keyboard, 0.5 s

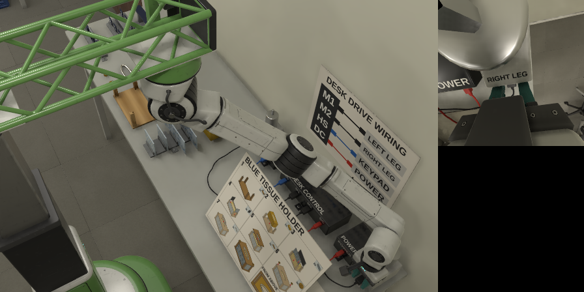R 436 1326 529, 1 100 0, 50 0 -86, 31. Base. Camera 1370, 0 79 62, 100 0 0

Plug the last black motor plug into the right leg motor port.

> a3 r34 s1
